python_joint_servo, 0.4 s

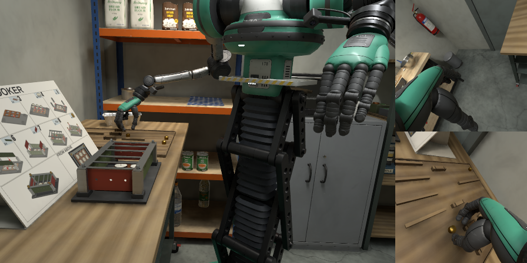R joints -48 16 46 107 57 -45 -26, 168 -545 911, -1 -1 -100, 95 -30 -1, 28, tips 15 25 124, 23 68 125, 6 69 125, -10 41 66, -21 39 59. L joints -13 48 15 130 42 -79 20, 393 336 1113, 0 1 -100, -100 1 0, 96, tips 15 12 123, 21 -106 124, 4 -106 125, -13 -107 122, -28 -104 102. Torso joints 461. Base. Camera 852 445 1191, -74 -63 -24, -66 75 3
right.servo_j([-0.840, 0.280, 0.802, 1.869, 0.999, -0.790, -0.449])
right.gripper.move(0.028)
right.move_thumb(0.015, 0.025, 0.124)
right.move_index(0.023, 0.068, 0.125)
right.move_middle(0.006, 0.069, 0.125)
right.move_ring(-0.010, 0.041, 0.066)
right.move_little(-0.021, 0.039, 0.059)
left.servo_j([-0.232, 0.834, 0.267, 2.272, 0.736, -1.377, 0.345])
left.gripper.move(0.096)
left.move_thumb(0.015, 0.012, 0.123)
left.move_index(0.021, -0.106, 0.124)
left.move_middle(0.004, -0.106, 0.125)
left.move_ring(-0.013, -0.107, 0.122)
left.move_little(-0.028, -0.104, 0.102)
torso.move(0.461)
base.move(0.000, 0.000, 0.000)

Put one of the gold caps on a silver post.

right.servo_j([-0.819, 0.282, 0.775, 1.818, 1.009, -0.749, -0.493])
right.move_index(0.024, 0.069, 0.125)
right.move_ring(-0.010, 0.041, 0.067)
left.servo_j([-0.231, 0.834, 0.266, 2.271, 0.736, -1.377, 0.345])
